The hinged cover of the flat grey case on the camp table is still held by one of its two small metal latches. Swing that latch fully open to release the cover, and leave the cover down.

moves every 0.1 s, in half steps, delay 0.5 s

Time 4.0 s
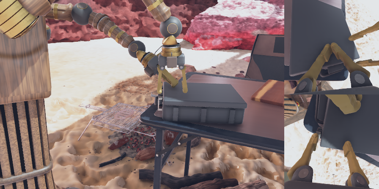C519 R526573463507600499599492493073e468461456 L533572485571553453491441420000e429509538

R493538500 L490514494
R491538499500500500509
R490540501e517546522
R487538499500500500504
R488536500500500500500
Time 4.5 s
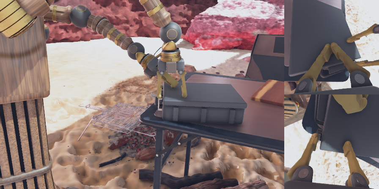C519 R526575463507600500599493493073e470463455 L532572485572551453490441420000e429511538

R491532499500500500500
R491526499499500497500
R491520499499500495500
hold
hold
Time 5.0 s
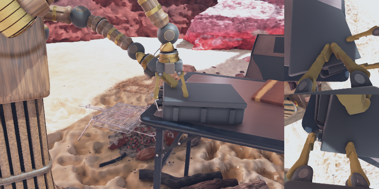C519 R525576463510600500599490493089e469462456 L532572485572551453490440420000e429511538

hold
hold
R493512500498500487503
R486506501498500473500
R479506499498500461500
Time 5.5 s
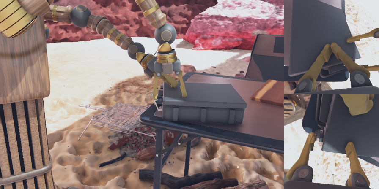C519 R524576463512599499599488493088e468461457 L532572485571551453490440420000e429511538

R479504499497500454500
R479510499497500454500
R482514499497500454500
R488516497496500456500
R492516498498500457500
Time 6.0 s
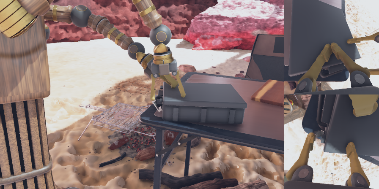C519 R522577463521598499597479493092e466459459 L532572485571552453490440420000e429511538

R497516498499500460500
R501514498498500464500
R503508499498500473500e504544535
R505508499498500485500e505536526
Re507530516
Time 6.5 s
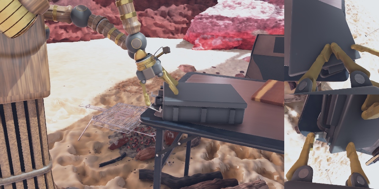C519 R518579464549587497587451494092e462459463 L533572485571552453490440420000e429511539

hold
hold
hold
R499504497500500496503 L486504492
R490502497 L486492492
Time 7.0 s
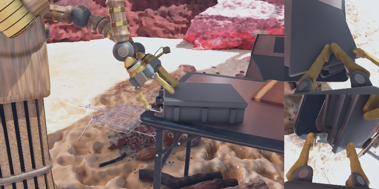C519 R517580464561579496579439495092e462462467 L533572486572551453490441420000e429511538

R479492497499500502500 L485474493
R473474498499500509500 L483452494
R471446499500502519500 L478426498
R473428498502502527500 L474408501500500500530
R479412497502500532500 L468406507
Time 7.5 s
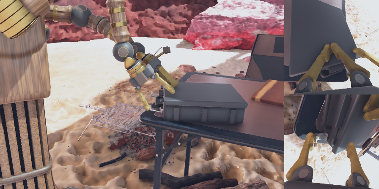C519 R517580464561579496579439495095e462463467 L533572486571552453490441420000e429510539

R483408497503500534500 L462408510500500500540
R488418497502500532500 L461422511501500498540
R492434498502500524500 L463438511501500498526
R494458499501500517500 L474462505
L484478500500502500500
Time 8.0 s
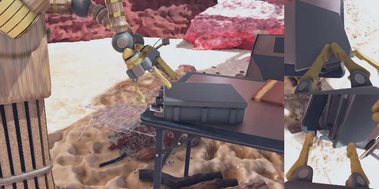C519 R512571464551586497586449494095e454452463 L530561487571553453491441420015e428496541

hold
L492496493
hold
hold
hold
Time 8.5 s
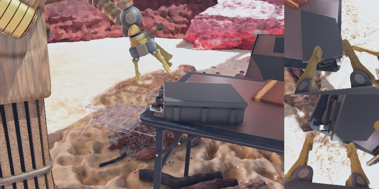C519 R511559464537593498593463494095e445443460 L525550490571553453491441420060e424482544

hold
R498500496 L495496492
hold
hold
hold
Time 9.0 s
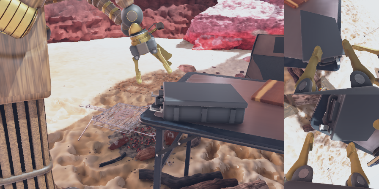C519 R511559464536593498593464494095e445443460 L525550490571553453491441420060e424483545

L494496494
hold
R498500499
hold
L492496493
